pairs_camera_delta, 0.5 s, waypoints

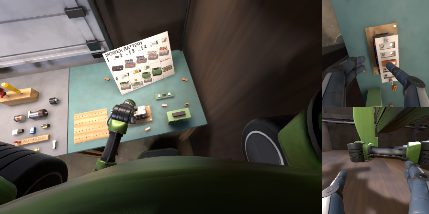R 229 248 460, 3 -25 -97, 9 97 -24, 126, tips 0 -75 146, 12 74 147, -12 74 147. L -163 51 862, 0 38 93, 4 -93 38, 47, tips 0 34 147, 12 -30 147, -12 -30 146. Base. Head -7 68. Camera 1794, 0 -37 -93

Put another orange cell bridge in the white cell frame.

R: position x=+0 y=-1 z=+0 rotation rx=-0.1 ry=+0.0 rz=+0.0 thumb thumb_x=+0 thumb_y=+0 thumb_z=+0 index index_x=+0 index_y=+0 index_z=+0 middle middle_x=+0 middle_y=+0 middle_z=+0 | L: position x=+36 y=-31 z=-3 rotation rx=-3.1 ry=+7.9 rz=-27.0 grip=-1 thumb thumb_x=+0 thumb_y=-2 thumb_z=+0 index index_x=+0 index_y=-1 index_z=+0 middle middle_x=+0 middle_y=+0 middle_z=+0 | base forward=+0 left=+0 turn_left=+0.0 | head pan=-0.1 tilt=-0.1
